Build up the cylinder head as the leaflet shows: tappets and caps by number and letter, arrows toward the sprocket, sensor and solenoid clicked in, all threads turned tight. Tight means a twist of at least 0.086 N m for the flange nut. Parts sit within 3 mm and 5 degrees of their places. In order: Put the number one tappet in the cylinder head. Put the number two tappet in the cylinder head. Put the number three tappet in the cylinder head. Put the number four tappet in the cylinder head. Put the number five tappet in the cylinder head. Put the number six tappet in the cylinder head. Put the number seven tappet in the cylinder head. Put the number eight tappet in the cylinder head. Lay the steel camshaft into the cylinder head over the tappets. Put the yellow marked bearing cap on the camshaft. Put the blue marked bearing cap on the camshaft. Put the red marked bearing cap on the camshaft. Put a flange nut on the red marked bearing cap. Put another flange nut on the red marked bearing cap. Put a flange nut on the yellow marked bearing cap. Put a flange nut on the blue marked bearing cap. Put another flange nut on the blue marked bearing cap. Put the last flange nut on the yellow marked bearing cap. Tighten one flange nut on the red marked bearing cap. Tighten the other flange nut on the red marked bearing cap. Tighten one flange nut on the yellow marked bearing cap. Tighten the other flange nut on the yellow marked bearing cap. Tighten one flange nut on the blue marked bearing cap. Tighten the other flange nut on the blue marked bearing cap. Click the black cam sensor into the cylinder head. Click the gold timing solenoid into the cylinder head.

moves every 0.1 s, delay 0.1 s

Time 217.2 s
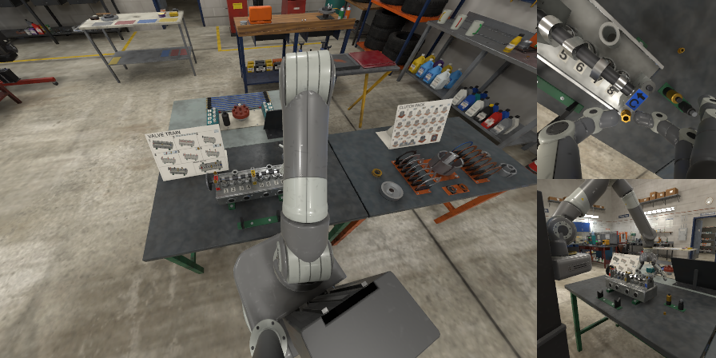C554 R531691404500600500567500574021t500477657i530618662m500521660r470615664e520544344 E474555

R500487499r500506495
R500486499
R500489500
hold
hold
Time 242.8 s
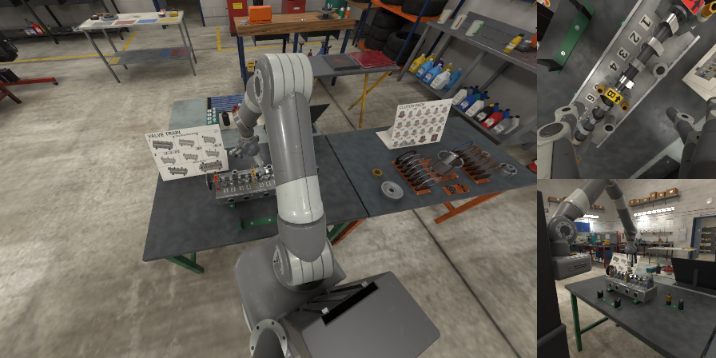C554 R477682407500600500425500566137t500418677i530625657m500578678r470624657e508544343 E474555

R474497495501468501500t500507499m500489499
R468496494500461501500t500506500m500489500
R465495493500457501500t500507500m500488500
R463495493500455501500t500508500m500487500
R462495493500454501500t500508500m500488500
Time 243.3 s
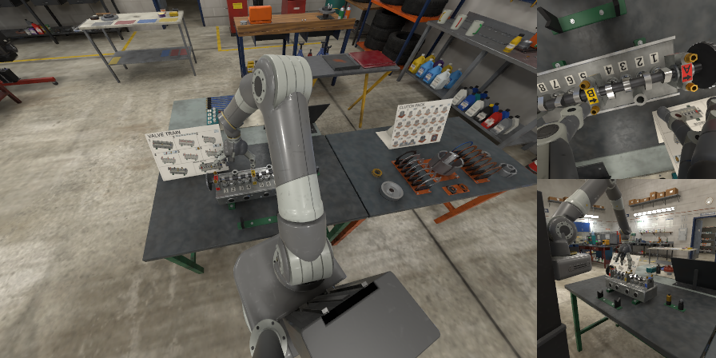C554 R461679404498600500400498501110t500428676i530625657m500561678r470624657e508546344 E474555

R462495492500453501500t500509500m500488500
R463495493500455501500t500509500m500488500
R464495493499457501500t500509500m500488500
R468496494499462501500t500510500m500488500
R473497495499468501500t500510500m500488500
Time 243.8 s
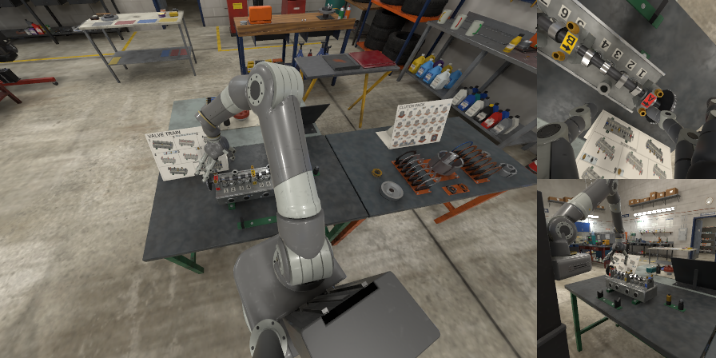C554 R440677400498600497435496424080t500440676i530625657m500543678r470624657e505551349 E474555

R479497496500474501500t500510500m500488500
R484498497500480500500t500510500m500488500
R489499498500486500500t500511500m500488500
R493500498500492500500t500512500m500490500
R497499499500497500500t500512500m500495500
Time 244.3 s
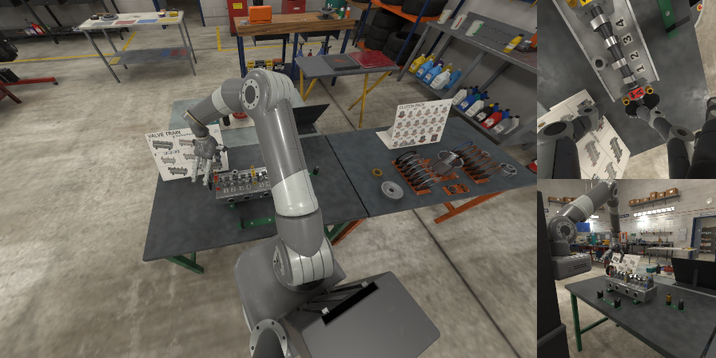C554 R431676398499600496470496405049t500454676i530625657m500526678r470624657e501556352 E474555

Rt500513500m500496500
Rt500513500m500498500
Rt500513500
Rt500502499m500498499
Rt500503498i500496503m500494498r500496503
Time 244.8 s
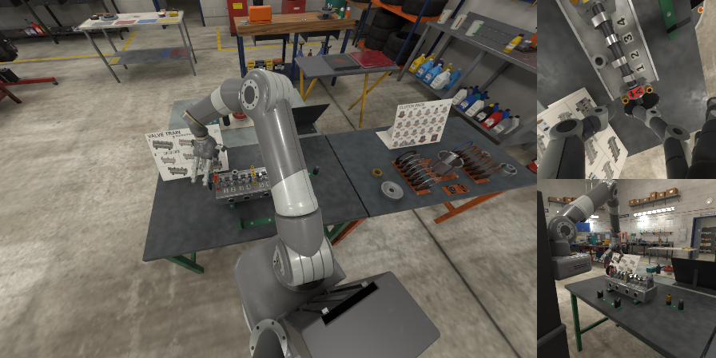C554 R430675398499600496471496404026t500471676i530625657m500521678r470624657e500556352 E474555

R500501500t500503500i500500501m500499500r500501500
R500504500t500505499i500499501m500497499r500499501
R500509500t500506499i500495504m500496499r500495504
R500515500t500502500i500501499m500503501r500501499
R500519500i500502499m500501500r500502499
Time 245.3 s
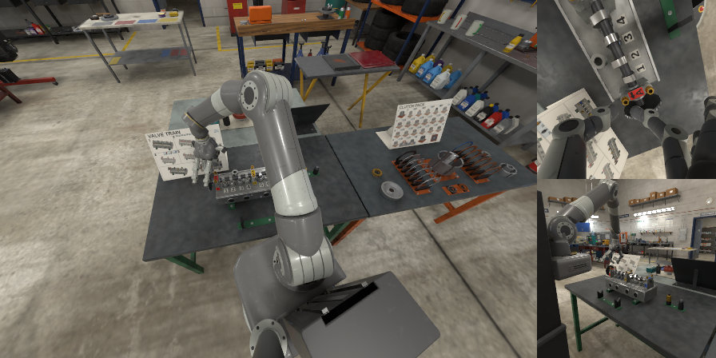C554 R430678398499600496471496404017t500476675i530621660m500516677r470621660e500557352 E474555

R500515500t500501501i500504497m500505501r500504497
R500508500i500502498
R501504500
hold
hold
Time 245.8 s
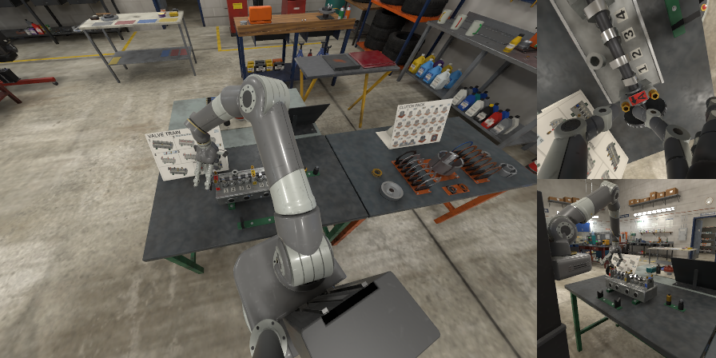C554 R430684398499600496471496404020t500477676i530624657m500520678r470625657e499560354 E474555

R500500500
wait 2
R500502500
R500504500500499500500
R500505500
R500504500t500504500m500497500
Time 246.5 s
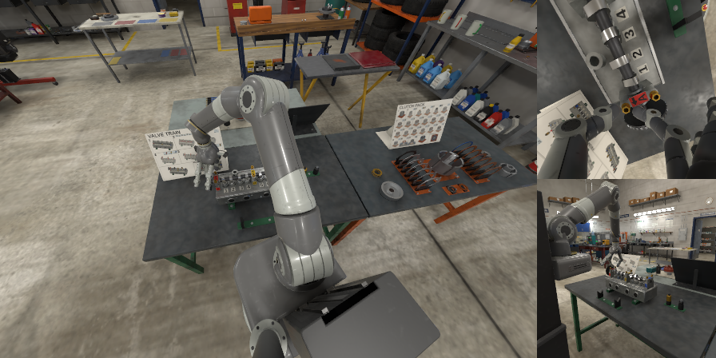C554 R430685398499600496472496404020t500477676i530625657m500520678r470625657e499561355 E474555

Rt500505500m500496500
Rt500505500
Rt500505500m500496500
Rt500505500m500496500
Rt500499500
R499500499t500502499i500500501m500498499
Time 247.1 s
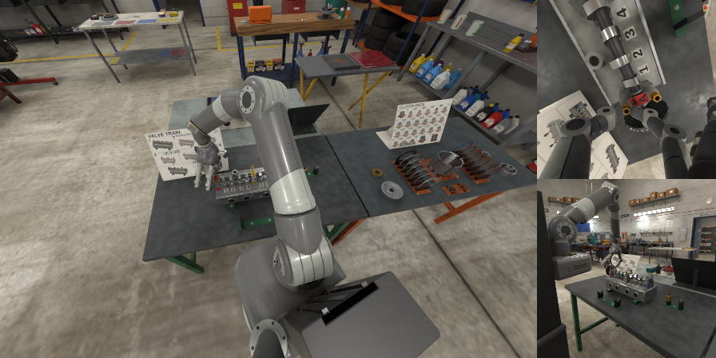C554 R430686398499600496472496404010t500482676i530625657m500516678r470625657e498561355 E474555

Rt500505498i500497503m500494498r500498502
R500501500t500509497i500493506m500490496r500493506
Ri500493506r500492507
Rt500509497i500492506m500490496r500492507
Ri500492506r500492506
